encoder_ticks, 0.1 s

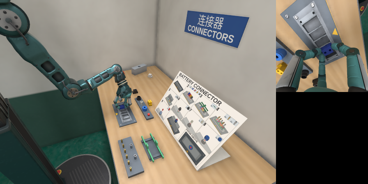R joints 2 13 90 -36 -94 -109, 455 -70 841, -4 5 -100, -19 98 6, 23, tips 0 -11 150, 33 19 154, -9 5 152. Torso joints 745. Base. Camera 86 -683 1432, 51 65 -56, 78 -63 -2
2070,2190,3071,1639,981,812,23,0,-11,150,33,19,154,-9,5,152,745,0,0,2048

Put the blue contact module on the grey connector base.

2070,2191,3070,1638,981,812,34,0,-17,150,41,24,154,-13,8,152,745,0,0,2048
